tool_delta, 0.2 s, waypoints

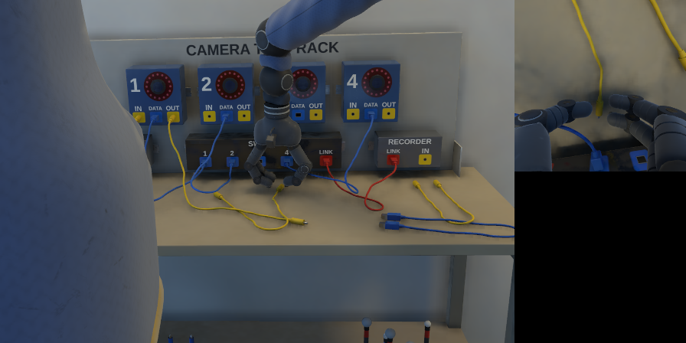R 40 473 1390, 1 99 13, -95 -3 30, 23, tips 0 -24 158, 15 22 160, -15 22 160. Camera 1294, -1 30 95, 100 3 0

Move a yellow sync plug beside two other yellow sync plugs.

R501501505500500500501t500500500i500500500m500500501
